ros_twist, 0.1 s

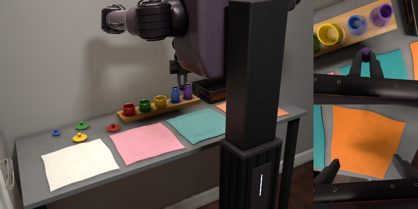R 260 -342 154, 0 5 -100, 22 -97 -5, 110. L 407 -62 137, 19 -8 -98, -42 -91 0, 15. Base. Camera -757 625 646, 83 -39 -41, -45 -89 -7

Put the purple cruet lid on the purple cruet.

right_twist: {linear: {x: 0.000, y: 0.000, z: 0.000}, angular: {x: 0.00, y: 0.00, z: 0.00}}
right_gripper: {position: 0.110}
left_twist: {linear: {x: 0.070, y: -0.116, z: 0.036}, angular: {x: 0.00, y: 0.01, z: -0.10}}
left_gripper: {position: 0.012}
cmd_vel: {linear: {x: 0.000, y: 0.000}, angular: {z: 0.00}}
